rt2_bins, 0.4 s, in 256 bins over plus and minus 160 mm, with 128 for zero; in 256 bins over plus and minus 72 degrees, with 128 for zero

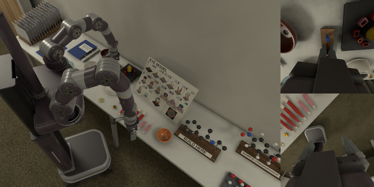R 346 -302 205, 0 0 -100, 0 -100 0, 94. L 457 380 50, -1 -1 -100, 23 -97 0, 11. Base. Camera 162 -811 1275, 25 55 -80, 93 -37 4

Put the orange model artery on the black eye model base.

0 128 128 128 128 128 128 0 130 125 156 128 128 127 237 128 128 128
